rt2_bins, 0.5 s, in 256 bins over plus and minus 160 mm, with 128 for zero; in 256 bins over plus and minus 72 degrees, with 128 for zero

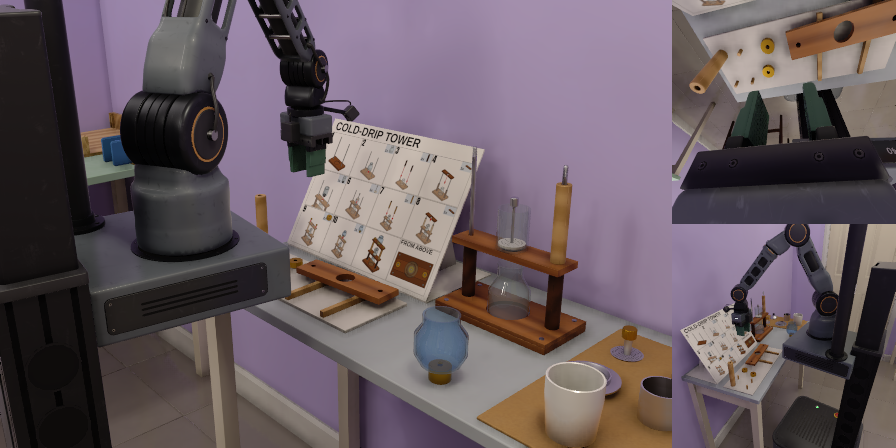R 388 213 224, 0 0 -100, 16 -99 0, 40. Base. Camera -277 -985 588, 49 81 -33, 85 -52 -2

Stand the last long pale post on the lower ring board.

0 107 212 99 128 127 128 148 128 128 128
